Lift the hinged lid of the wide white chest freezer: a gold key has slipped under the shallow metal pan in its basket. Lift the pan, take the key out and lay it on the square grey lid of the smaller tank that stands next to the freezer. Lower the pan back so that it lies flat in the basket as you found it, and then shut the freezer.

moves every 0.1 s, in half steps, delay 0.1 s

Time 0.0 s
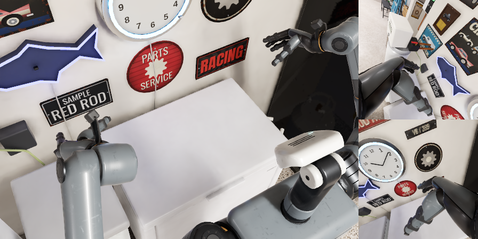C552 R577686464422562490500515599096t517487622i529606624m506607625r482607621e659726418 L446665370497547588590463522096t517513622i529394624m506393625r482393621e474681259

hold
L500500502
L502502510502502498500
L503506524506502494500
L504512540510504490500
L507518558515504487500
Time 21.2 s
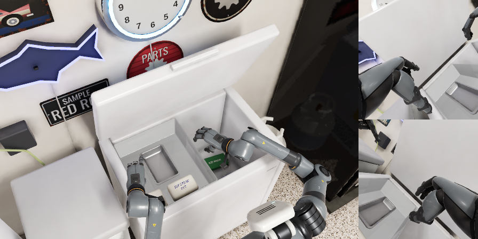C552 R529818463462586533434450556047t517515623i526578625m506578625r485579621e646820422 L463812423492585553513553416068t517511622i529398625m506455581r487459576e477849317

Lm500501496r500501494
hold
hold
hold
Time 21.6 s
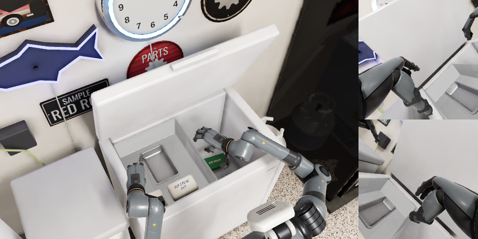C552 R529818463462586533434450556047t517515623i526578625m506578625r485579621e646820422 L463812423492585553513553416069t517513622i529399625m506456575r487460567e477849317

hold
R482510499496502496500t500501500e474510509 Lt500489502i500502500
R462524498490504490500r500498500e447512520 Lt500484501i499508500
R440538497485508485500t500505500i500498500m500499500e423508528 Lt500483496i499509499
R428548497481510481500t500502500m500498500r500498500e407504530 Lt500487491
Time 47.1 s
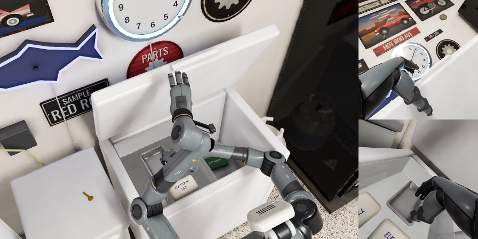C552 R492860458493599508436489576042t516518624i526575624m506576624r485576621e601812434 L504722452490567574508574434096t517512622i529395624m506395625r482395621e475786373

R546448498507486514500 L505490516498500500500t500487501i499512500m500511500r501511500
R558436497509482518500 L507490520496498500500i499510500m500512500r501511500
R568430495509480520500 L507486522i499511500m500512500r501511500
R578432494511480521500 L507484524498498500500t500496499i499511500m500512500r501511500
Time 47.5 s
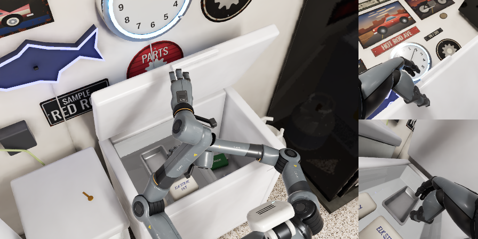C552 R502848457480597513430477568042t516518624i526575624m506576624r485576621e616810435 L505720456490568572509573432071t517497625i527410625m506410625r484410621e477783374

R588442492511480521500 L505482528498498498500t500491500i499510500m500506500r501510500
R597454488509480520500 L507480532496498498500t500490500i500504500m500505500r500505500
R605470485509480520500 L508478536496498500500t500491500i500503500m500504500r500504500
R607484481509480518500 L508478538t500501500i500503500m500503500
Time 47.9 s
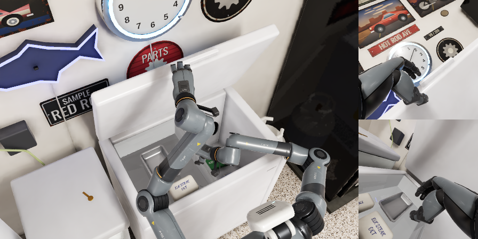C552 R521836455463591517426460554042t517518624i526575624m506576624r485576621e642803431 L506716462490570570511571431052t517489624i526421625m506420625r484420621e481777376

R607492479507482518500 L506482540498498500500t500496499i500506499m500504499
R601496479507482516500 L502486538496498500500t500497500i500500499m500501500
R577498484505486512500 L501492528t500494500i500502500m500502500
R550502492504492508500 L499498518t500499500i500497500m500499500
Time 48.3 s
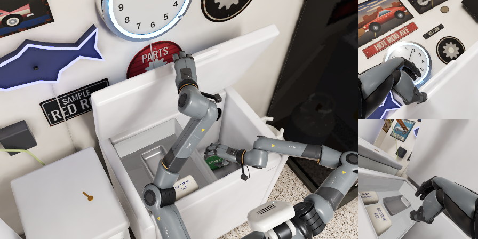C552 R544834451449584517425447540042t517518624i526575624m506576624r485576621e668780413 L508713471489572568511569429045t517484624i526424624m506423624r485422621e487768378

R536502496502496506500e507438476 L495502514m500499500
R536502494502494506500e505444476 L495500514500500498500i500498500
R536500492502494506500e511460472 L499498512
R547506486502492508500 L501498512498500500500
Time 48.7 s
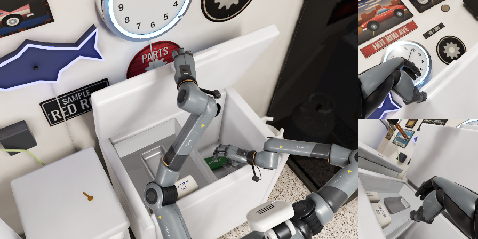C552 R552834450444581517427442536042t517518624i526575624m506576624r485576621e670769408 L507713474489573568512569428046t517484624i526422624m506422624r485422621e489767378

R569518479505490512500 L503502520
R589532472507486514500i500501500r500501500 L501504528
R592546468509484514500 L499506526
R584558464507484514500t500499500m500501500r500501500 L497506520498500500500
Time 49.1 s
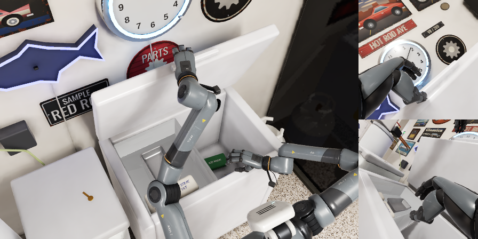C552 R567838445436575516429435527042t517518624i526576624m506576624r485576621e673765401 L507713479489573567512568428046t517484624i526422624m506422624r485422621e491766379

R574570461505486514500 L495508516
R562580461505486512500i500501500m500501500r500501500 L495510514
R554588460506488510500 L495512512
R546592460506490510500t500499500i500501500m500501500r500501500 L496514510
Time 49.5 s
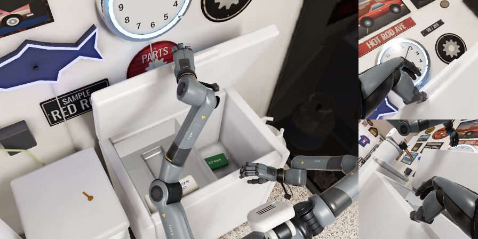C552 R581853437427568512434427517044t516517624i526577624m506577624r485577621e674767401 L506715482489574566512567427046t517484624i526422624m506422624r485422621e492765379

R544594460506490510500 L496516508
R542590462506490508500t500498500i500501500m500501500r500501500e488570533 L496514508t500499500i500501500
R538580464504492506500e491564524 L496514508m500501500r500501500
R531568469504494506500e493558516 L496514506
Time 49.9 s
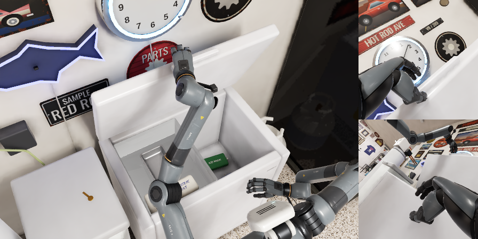C552 R591872428422562510439421509046t516516624i526577624m506578624r485578621e672782408 L506718484489574567512567427046t517484624i526423624m506422624r485422621e492767380

R525554475502496504500 L494512506
R515534485502496502500 L496508504
R506516492
R502504498500500500500
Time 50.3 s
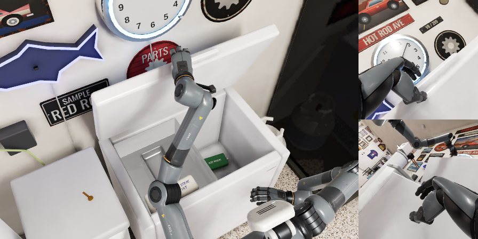C552 R595882424420559508441419505047t516515624i526578624m506578624r485578621e671792410 L505721485489574566512567427044t517484624i526423625m506423624r485423621e491769380

R500500500
Lt500496500i500504500m500504500r500505500
Lt500495500i500505500m500505500r501506500
Lt500495500m500505500r501506500
Lt500500499i500504500m500505500r501506500
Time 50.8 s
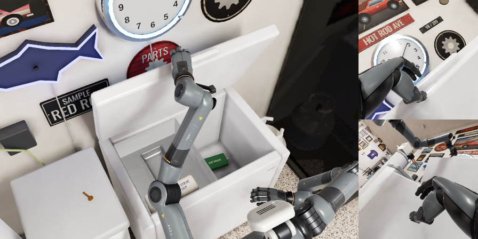C552 R595882424420559508441419506047t516515624i526578624m506578624r485578621e671793410 L505721485489574566512567427040t517482624i526426624m506426624r485427621e491769380

Lt500501499i500504500m500505500r501506500
Lt500501500i500504500m500505500r501506500
Li500504500m500505500r501506500
Li500504500m500505500r501506500
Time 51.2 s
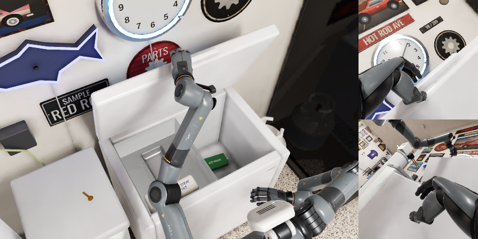C552 R595882424420559508441419506047t516515624i526578624m506578624r485578621e671793410 L505721485489574566512567427034t517483623i525431624m506433624r486435621e491769380

Li500504500m500505500r501506499
Li500502500m500505500r501506499
Li500499500m500505500r501506500
Lt500495500i500502500m500500499r500500501
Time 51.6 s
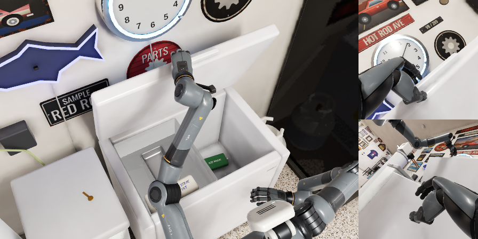C552 R595882424420559508441419506047t516515624i526578624m506578624r485578621e671793410 L505721485489574567512567427031t517483624i525434625m506438625r486441621e491769380

Lt500489499i500505499m500501499r500498500
Lt501484497i499508498m500503498
Lt501488498i499507498m500503499
hold
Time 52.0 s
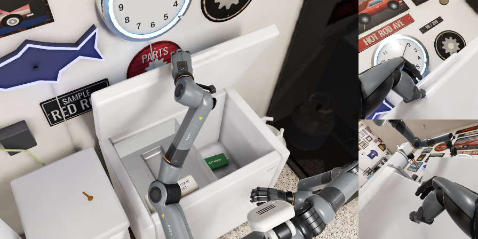C552 R595882424420559508441419506047t516515624i526578624m506578624r485578621e671793410 L505721485489574567512567427021t517474623i525435625m506438624r486442621e491769380

Lt500495499i499508498m500505499r500503500
Li499509498m500506499r500504500
Lt500495499
L502506494t500495499
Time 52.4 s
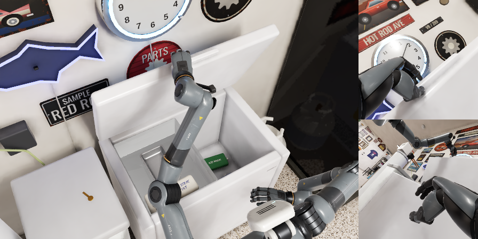C552 R595882424420559508441419506047t516515624i526578624m506578624r485578621e671793410 L505721485489574567512568427014t518469622i525437624m506440625r487444621e491769380

L509516480502498500500t500493498m500505498
L518528463506498500500r500502499
L528542447508498500500t500493498i499508498m500508497r500503499
L535554434508496502500t501492498i499509498
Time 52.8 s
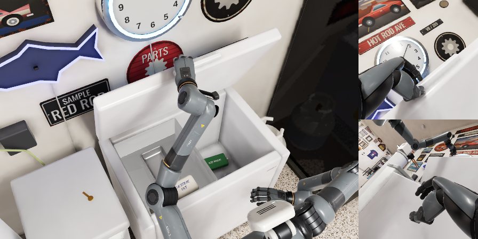C552 R595882424420559508441419506047t516515624i526578624m506578624r485578621e671793410 L508724480488571570512571430013t517468622i525438624m506439625r487444621e488774380

L537564428510494502500t501491498m500509497
L539572426510494502500t501490498i499509498e473580483
L537578428510494500500t501489497m500509497r500503499e479576481
L535582430510494500500t501488497e481574477
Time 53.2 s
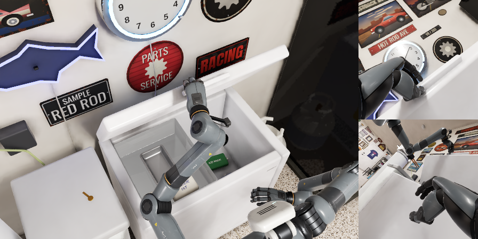C552 R596882423420559508441419506047t516515624i526578624m506578624r485578621e671793410 L517735464484563576513577438012t517469623i525441624m506441625r487444621e482791377

L533586433508494502500t502487496m500510496e487574475
L529588437508494502500i499508498e487572471
L527592441508494502500
L525594445510494502500
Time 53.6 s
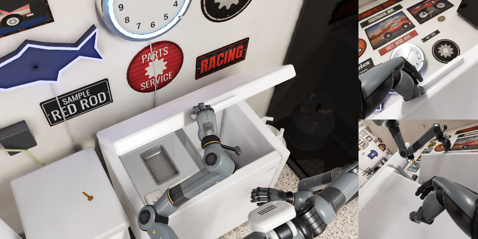C552 R596882423419559508442419506047t516515624i526578624m506578624r485578621e671793410 L527753447480554582512584447012t517469623i525442625m506441626r487444621e479810370

L522598449510494500500
L520602453508494500500
L518604457508492502500e488556453
L516608461508492502500e486548451
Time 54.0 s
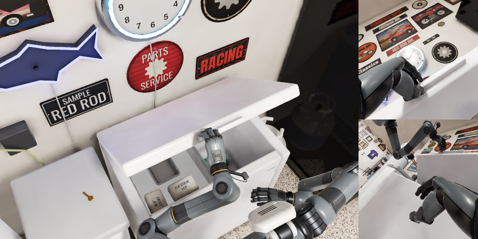C552 R596882423419559508442419506047t516515624i526578624m506578624r485578621e671793410 L533769436477546586512589455012t516470623i524443624m506442625r487444622e478821364

L512610465508492500500t503484496i500505499e488548449
L509612468508492500500e490546447
L507614472508492502500t502485496i499508497m500508497e490540449
L507614476508492502500e492534452
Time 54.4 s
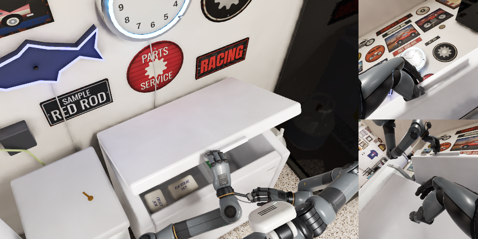C552 R596882423419559508442419506047t516515624i526578624m506578624r485578621e671793410 L539789426473537589511593465013t517471623i525441625m506442625r487444622e475831353

L509614480508494502500i499511496e496532456
L507616482510494502500e498528458
L505620486510494502500e502526464
L502618490510492504500e507524470
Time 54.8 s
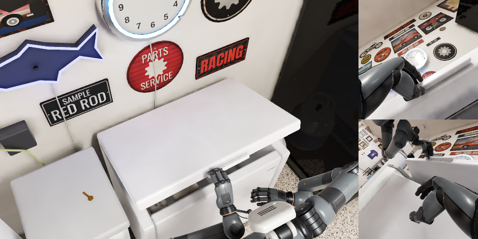C552 R596882423419559508442419506047t516515624i526578624m506578624r485578621e671793410 L543814418468527591509596475013t517472623i524442625m506443625r487443622e475839343

L500618496510492504500e513524477
L498616498510494502500t500484495i499508497m500506498e517524481
L496610502510494502500e521522485
L494600506510494502500i500505498m500504498e523520489
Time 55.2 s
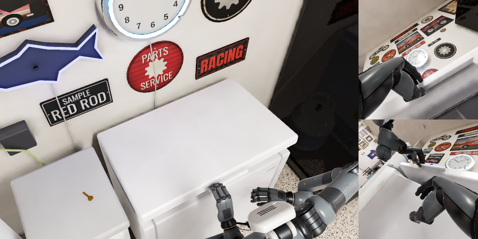C552 R596882423420559508441419506047t516515624i526578624m506578624r485578621e671793410 L544835415465519592507598482013t517474624i524445624m506445625r487445621e477843339

L494580506508496502500
L492560508508496502500
L492544508
L492534510506498502500t501480495i500503499m500502500r500501500e515514489
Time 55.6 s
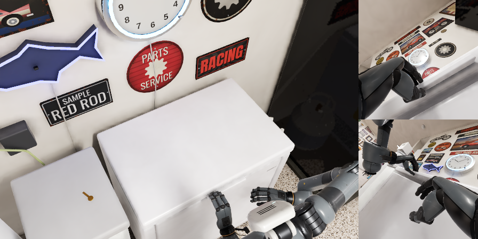C552 R596882424420559508441419506047t516515624i526578624m506578624r485578621e671793410 L545851415462513592505599488014t516476624i524447623m506446624r487446621e483847337

L494526508506498502500t502479495i500504499m500504499r500501499e517516483
L494524506r500502499e515512487
L494522508500498500500t502483496i499508497m500507497r500505498
Lm500509496r500506498
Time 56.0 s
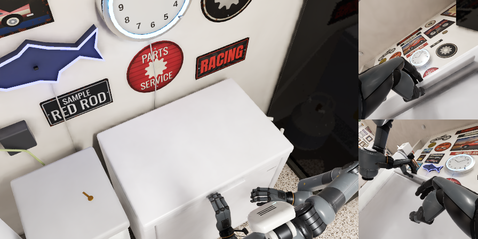C552 R596882423420559508442419506047t516515624i526578624m506578624r485578621e671793410 L545855415461509592504600492013t516472623i524443625m506442626r486442622e486850334

Lt502484496i499509497m500508497r500505498
hold
L492514510t501490498i500506498m500506498r500504499
L492510510t500498499i500502499m500502499r500502500
L492508510t500501500i500500499m500500499r500501500
Lt500502500i500499500m500499500r500499500
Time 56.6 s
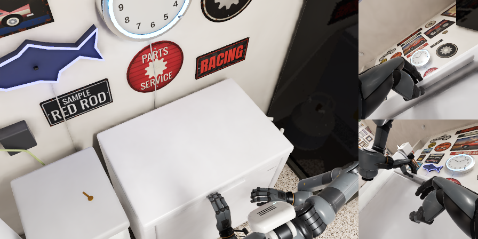C552 R596882423420559508442419506047t516515624i526578624m506578624r485578621e671793410 L545856415461509591503600492014t516471623i525441625m506440626r486440623e486850334

L496506502i500501500m500501500r500500499
L505506482t500502500i500501500m500501500r500500499
L512504459t500505500i500498499m500498499r500498499
L513502433t500509500i501489499m500491497r499489498e500516450
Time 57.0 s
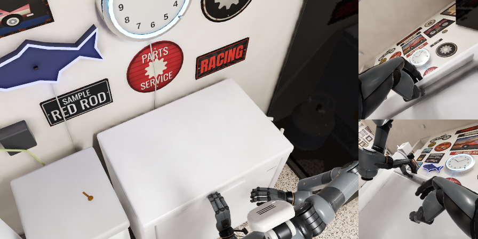C552 R595882424420559508441419506047t516515624i526578624m506578624r485578621e671793410 L545856413460510591504600491020t516473623i525438626m506437627r486437623e486851332

L508498418t500502500i501495499m500494497r499493498e497518434
L502492416t500505500i501493500m500492499r499492499e493512426
L498492424i500497500e489506437
L497496440t500509500i501491500m500492500r499492500e490500453
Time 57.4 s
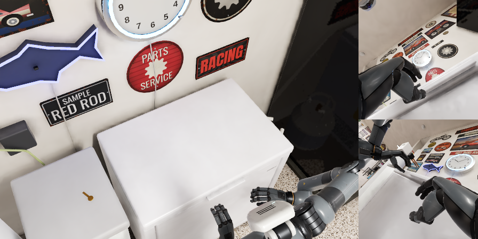C552 R595882424420559508441419506047t516515624i526578624m506578624r485578621e671793410 L546856398461510591504599490032t516478623i526431624m506430624r485429621e485854321

L498498460t501513500i501487500m500488500r499489500e496500466
L499498482t501516500i501484500m500485500r499485500e499502480
Lt500511500e500502492
L500500500t500504500
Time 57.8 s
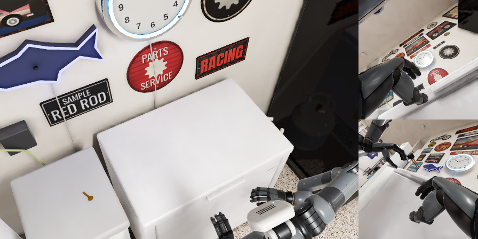C552 R595882424420559508441419506047t516515624i526578624m506578624r485578621e671793410 L546855389461510591504599490059t517492624i527417625m506417624r484417621e484854313

hold
hold
Lt500499500
hold
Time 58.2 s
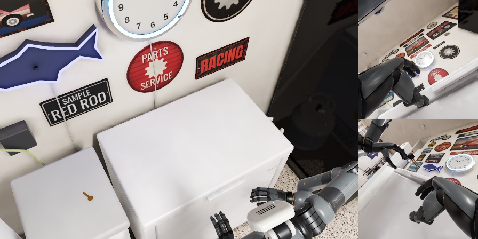C552 R595882424420559508441419506047t516515624i526578624m506578624r485578621e671793410 L546855389461510591504599491068t517496624i527412624m506412624r484411621e484854313

hold
hold
hold
hold
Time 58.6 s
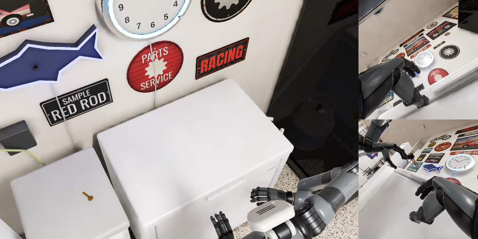C552 R595882424420559508441419506047t516515624i526578624m506578624r485578621e671793410 L546855389461510591504599491068t517495624i527412624m506412624r484411621e484854313

done
